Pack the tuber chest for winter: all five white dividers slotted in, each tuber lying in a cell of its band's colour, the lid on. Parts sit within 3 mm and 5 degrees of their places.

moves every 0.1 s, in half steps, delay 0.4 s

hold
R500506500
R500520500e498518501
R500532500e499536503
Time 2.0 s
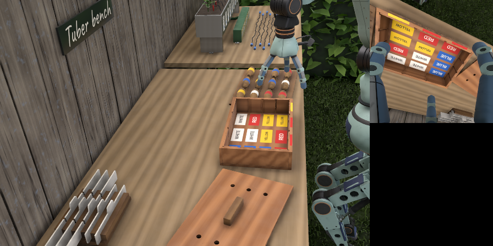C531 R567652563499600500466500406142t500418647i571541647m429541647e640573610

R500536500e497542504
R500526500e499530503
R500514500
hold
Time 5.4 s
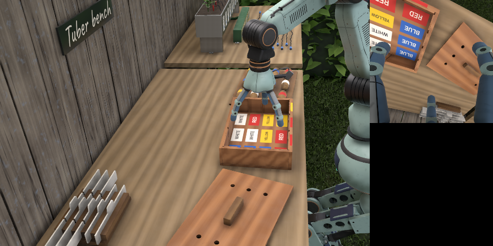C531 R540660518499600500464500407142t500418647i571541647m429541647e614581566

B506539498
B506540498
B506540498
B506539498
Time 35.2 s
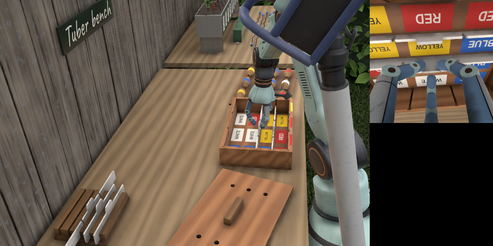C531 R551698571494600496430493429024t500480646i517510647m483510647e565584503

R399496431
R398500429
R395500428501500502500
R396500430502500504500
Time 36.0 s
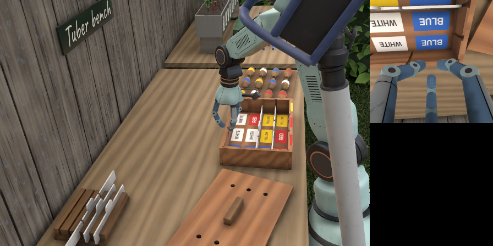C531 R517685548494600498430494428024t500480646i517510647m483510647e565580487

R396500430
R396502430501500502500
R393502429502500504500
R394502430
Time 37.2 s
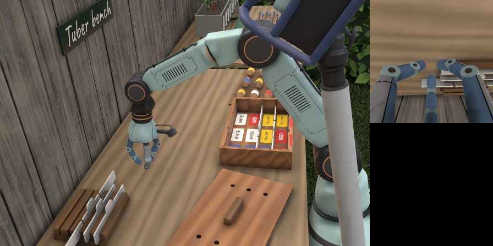C531 R445685499492600500432494427024t500480646i517510647m483510647e530596486

R411512443
R442520461
R474524482
R491516495
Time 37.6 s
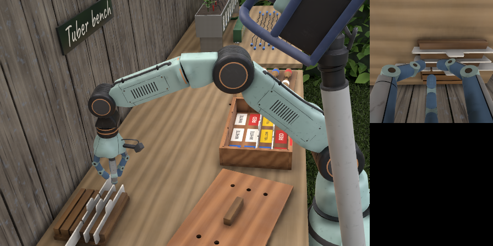C531 R425685485491600501432495427024t500480646i517510647m483510647e517608481

hold
hold
hold
R498510501
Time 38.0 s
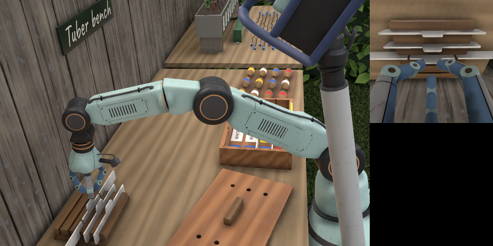C531 R412689476491600501432494427024t500480646i517510647m483510647e505623476

R496522500
R494534501498498501500
R496538500
R498530501
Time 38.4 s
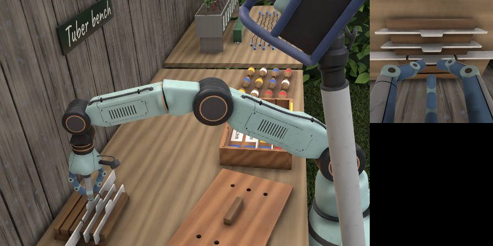C531 R412690476490600501432494427024t500480646i517510647m483510647e505624476

R500522500
R500512500
R500504500
hold
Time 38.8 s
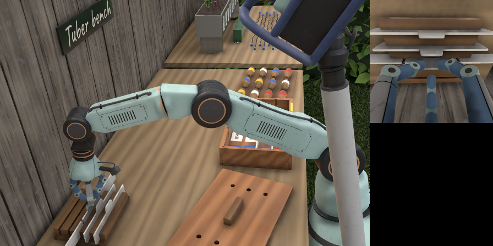C531 R411697476490599500433493426024t500480646i517510647m483510647e504626477

hold
Rt500504500i496498500m504497500
hold
Rt500504500i495498500m504497500
Rt500504500i495498500m505498500
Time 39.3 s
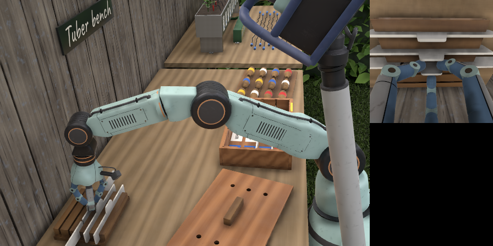C531 R411700475490599500433493426024t500480646i517510647m483510647e503626477

Rt500504500i495497500m505498500
Rt500504500i495497500m505498500
Rt500504501i495497500m505497500
Rt500504500i500500499m500500499
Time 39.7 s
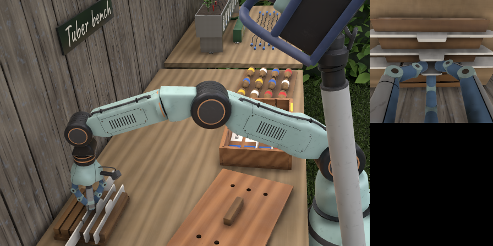C531 R411700475490599500433493426013t500485646i512507647m488507647e503626477

Rt500505500
Rt500506499
Rt500504498i495497498m507496497
Rt500511493i484491491m518489490
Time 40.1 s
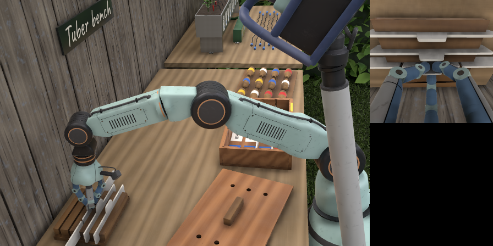C531 R411699475490599500433493426006t500489647i509505647m490506648e503626477

Rt500518487i475486482m527483480
Rt500521486i474486479m529482477
Rt500521486
hold
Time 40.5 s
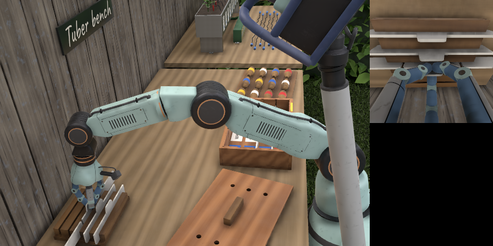C531 R411700475490599500433493426003t500493647i508504646m490507647e503626477

hold
R500484500
R500464500
R503434501
R511412504
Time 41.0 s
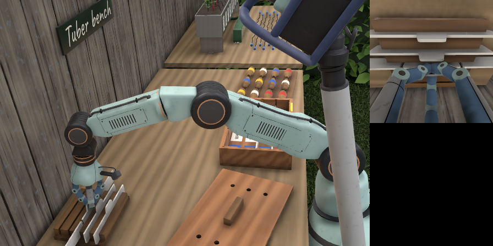C531 R411700475490599500433493426000t500493646i506502645m491506646e503626477

R541424527
R574452554
R594474573
R601492578499502498500
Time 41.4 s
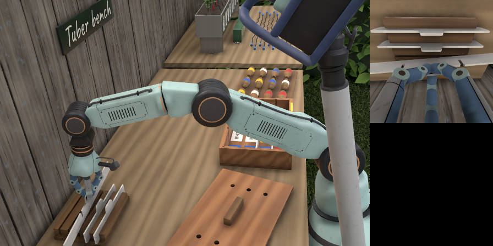C531 R411686476490599500433493426000t500493646i506502645m492506646e505623477

R604500579
R605502581
R605502581498500496500
R602500580
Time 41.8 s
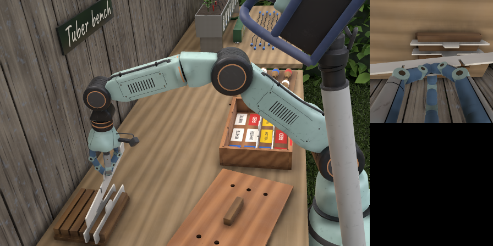C531 R427680488489599500433493427000t500493646i506502645m492506646e518606482

R602500580
R603500577
R604500579498502496500
R602500580
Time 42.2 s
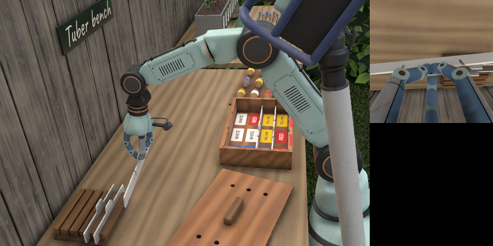C531 R453680508490600499432492427000t500493646i506502645m492506646e540590489

R600500581
R602500580501500497500
R602500580500500496500
R603500582
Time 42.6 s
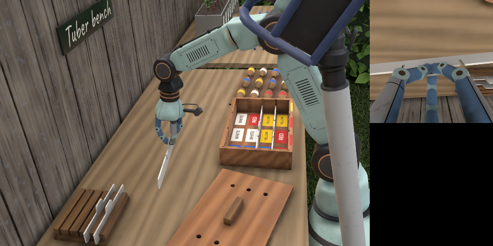C531 R473680524491600498431492428000t500493646i506502645m492506646e550585490

R600500581
R603500582500500496500
R600500581
R597500580
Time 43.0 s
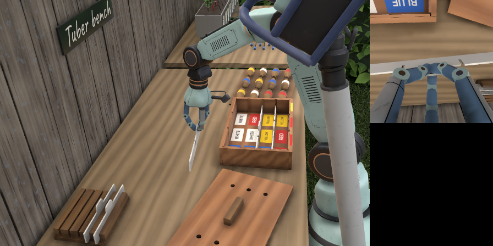C531 R496680542492600497431492428000t500493646i506502645m492506646e559582490

R597502578501502497500
R590504573
R565506553
R538508533
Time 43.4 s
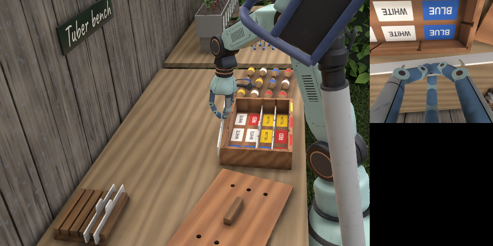C531 R521680562493600497431493428000t500493646i506502645m492506646e563581493

R516506515
hold
hold
hold
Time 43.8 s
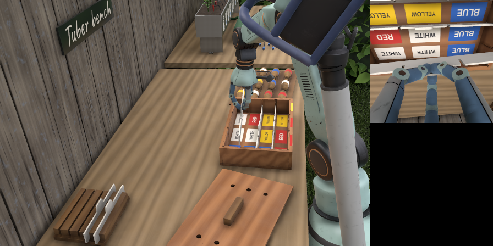C531 R536681573494600497430493428000t500493646i506502645m492506646e563582498

R501502502500504500500
R502504504498506501500
R502506504497508499500
R502506504498508501500
R501508502
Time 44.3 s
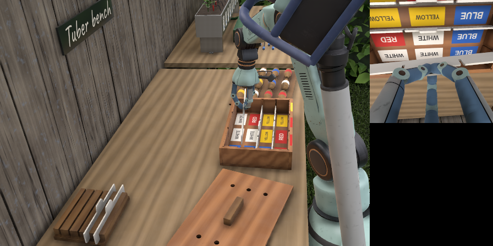C531 R537681574494600497430494428000t500493646i506502645m492506646e563583499

R502512499500502500500
R500512500
R499510503
R501512502502500499500
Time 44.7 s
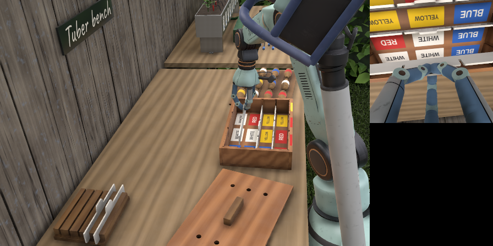C531 R537682575494600496427493432000t500493646i506502645m492506646e563583501

R500516500
R499522498503500501500
R499530498
R499536498502500499500
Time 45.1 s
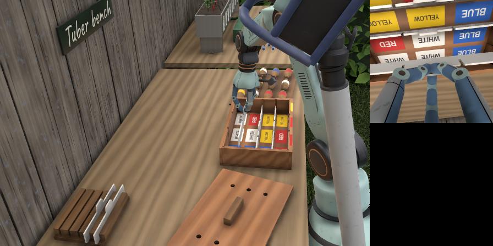C531 R537685575494600496426493433000t500493646i506502645m492506646e563584502

R500540500
R500540500
R500536500
R500524500
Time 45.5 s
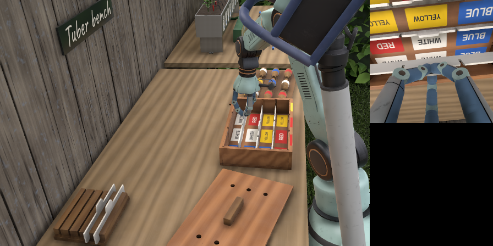C531 R537691574494600498426494433000t500493646i506502645m492506646e562584504

R500516500
hold
hold
hold
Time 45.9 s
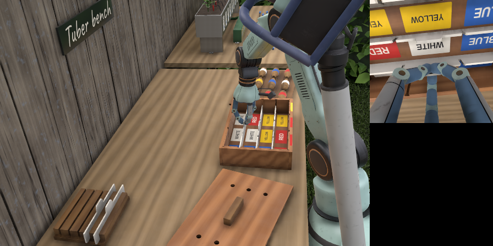C531 R537699575494600498426494433000t500493646i506502645m492506646e561586507

Rt500511494i486493491m515490490
Rt500501500i499500500m501500500
Rt500498500i502501500m498501500
Rt500496500i503502500m497502500
Rt500490499i508505500m492504499
Rt500490500i509507501m491504499
Rm495502500
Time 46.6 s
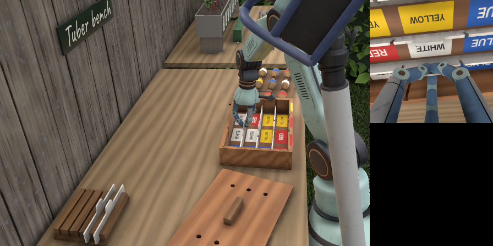C531 R537700575494600498426495433003t500491647i508502645m490507647e560586508

hold
Rm500499501
hold
R500494500
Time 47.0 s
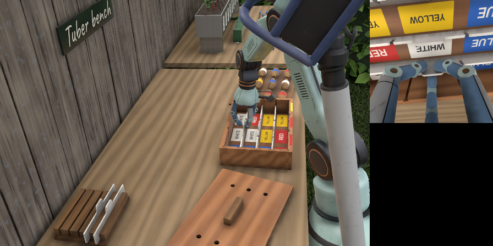C531 R537701575494600498426494433022t500481646i516508646m483511646e560586508

R500484500
R496462495
R489438490
R466434470
R434454445
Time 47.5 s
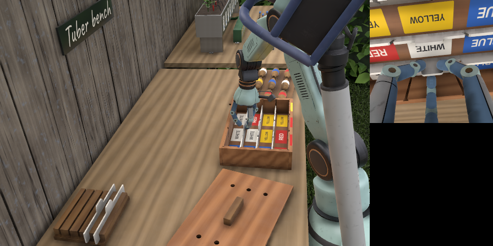C531 R537700575494600498426494433024t500480646i517509646m482510647e560586508

R412474426499498498500
R405490421
R404498419499498498500
R404500419500498500500
